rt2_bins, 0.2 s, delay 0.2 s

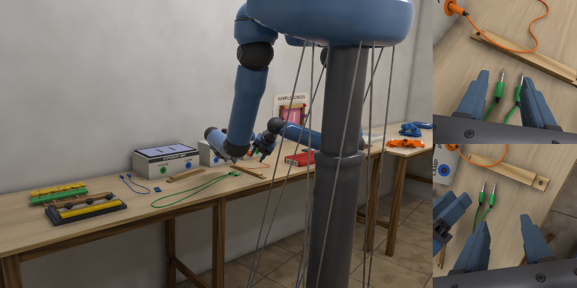R 393 -115 936, 62 -13 -77, -69 -55 -46, 42. L 560 -90 886, 21 -69 -70, -96 -29 0, 43. Base. Camera -764 1011 1371, 77 -59 -23, -60 -80 1

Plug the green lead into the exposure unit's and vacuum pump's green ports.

0 128 128 128 128 128 128 142 129 127 116 127 127 125 186 128 128 128
